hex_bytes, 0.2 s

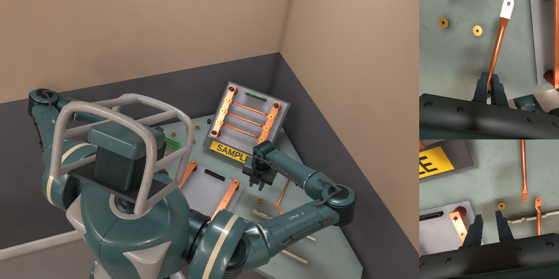R 191 1092 659, 0 100 1, 89 1 -47, 26. L -227 1099 752, 0 100 0, 52 0 -85, 9. Base. Camera 1178, 1 78 62, 100 -2 0

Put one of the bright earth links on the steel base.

9B998081B800800800C439839F37D280C800B99FFF800800800
